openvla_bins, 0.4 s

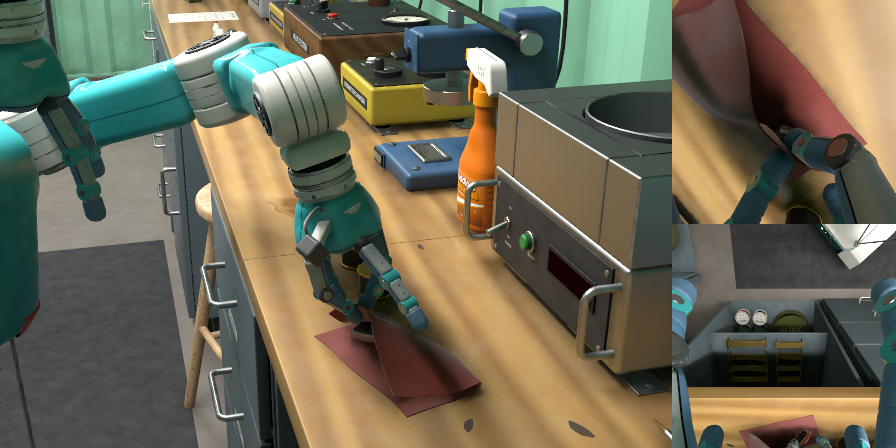R -250 -27 744, 1 92 39, 52 -34 79, 126, tips 0 -73 123, 72 0 123, 0 72 123, -72 0 123. L 26 80 888, 28 89 37, -81 42 -41, 0, tips 0 10 125, 97 0 107, 0 -1 118, -48 0 123. Camera 1345, -1 -92 -38

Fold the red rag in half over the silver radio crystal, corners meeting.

128 128 128 128 128 128 255 128 128 128 128 128 128 128 128 128 128 128 128 134 110 132 101 124 129 0 128 128 128 128 128 128 128 128 128 128 128 128
